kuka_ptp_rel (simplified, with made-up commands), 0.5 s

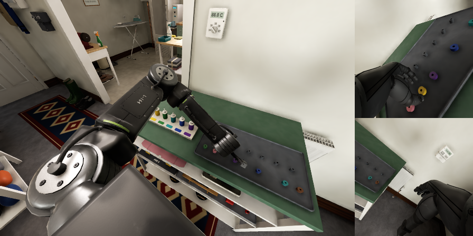R joints -66 76 94 125 88 -81 21, 375 -428 283, 0 0 -100, 100 0 0, 81, tips 13 -10 103, 18 89 104, 3 90 105, -11 90 102, -24 88 86. L joints 95 24 -120 116 40 -67 105, 473 31 43, 0 0 -100, -99 11 0, 32, tips 12 -16 104, 20 -61 106, 5 -62 105, -8 -34 55, -18 -33 50. Torso joints 736. Base. Head 38 46. Camera 116 47 558, 55 43 -72, 61 -79 0

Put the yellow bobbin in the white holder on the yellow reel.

L: PTP_REL {A1 0.09, A2 0.43, A3 -0.08, A4 0.27, A5 -0.09, A6 0.09, A7 -0.13}
L: GRIP(32.2)
